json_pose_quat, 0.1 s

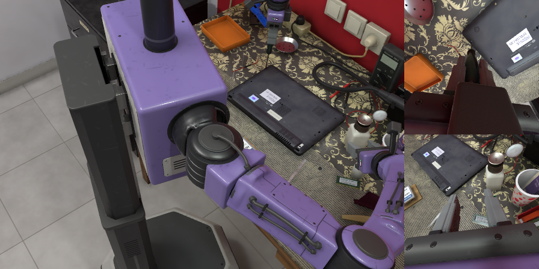R 512 -168 178, 20 79 -58, 97 -24 0, 42. L 501 334 161, 0 0 -100, -51 -86 0, 23. Base. Camera -107 -685 1096, 21 59 -78, 94 -34 -1
{"right": {"position": [0.512, -0.168, 0.178], "rotation": [0.284, -0.699, -0.547, -0.362], "gripper": 0.042}, "left": {"position": [0.501, 0.334, 0.161], "rotation": [0.001, -0.964, 0.265, 0.002], "gripper": 0.023}, "base": [0.000, 0.000, 0.000]}

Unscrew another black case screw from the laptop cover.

{"left": {"position": [0.497, 0.331, 0.162], "rotation": [0.002, -0.829, 0.559, 0.002], "gripper": 0.000}}
